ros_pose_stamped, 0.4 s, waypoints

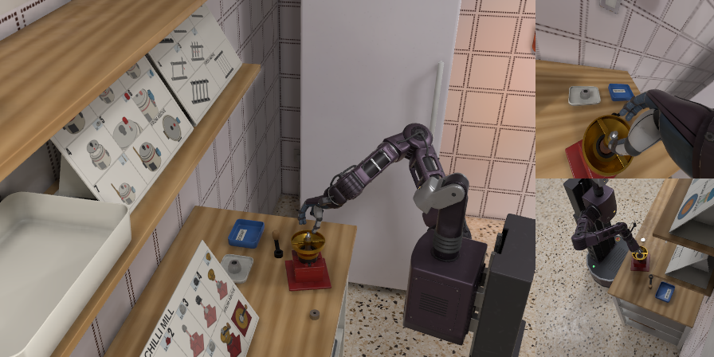R 468 -129 193, 14 27 -95, 89 -46 0, 41, tips 13 12 105, 20 66 105, 5 66 105, -9 34 56, -18 33 50. Base. Camera -122 1212 1281, 40 -74 -53, -89 -46 -3
pose: {position: {x: 0.4681, y: -0.1290, z: 0.1934}, orientation: {x: -0.845, y: -0.511, z: -0.134, w: 0.081}}
gripper: {position: 0.0408}
thumb: {thumb_x: 0.0127, thumb_y: 0.0125, thumb_z: 0.1045}
index: {index_x: 0.0199, index_y: 0.0658, index_z: 0.1051}
middle: {middle_x: 0.0050, middle_y: 0.0660, middle_z: 0.1050}
ring: {ring_x: -0.0086, ring_y: 0.0338, ring_z: 0.0556}
little: {little_x: -0.0177, little_y: 0.0327, little_z: 0.0497}
base: {forward: 0.0000, left: 0.0000, turn_left: 0.000}

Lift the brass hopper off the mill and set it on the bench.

pose: {position: {x: 0.4671, y: -0.1278, z: 0.1413}, orientation: {x: -0.847, y: -0.507, z: -0.134, w: 0.082}}
gripper: {position: 0.0411}
thumb: {thumb_x: 0.0128, thumb_y: 0.0123, thumb_z: 0.1045}
middle: {middle_x: 0.0049, middle_y: 0.0667, middle_z: 0.1049}
ring: {ring_x: -0.0087, ring_y: 0.0339, ring_z: 0.0549}
little: {little_x: -0.0174, little_y: 0.0327, little_z: 0.0497}
base: {forward: -0.0002, left: 0.0000, turn_left: 0.000}
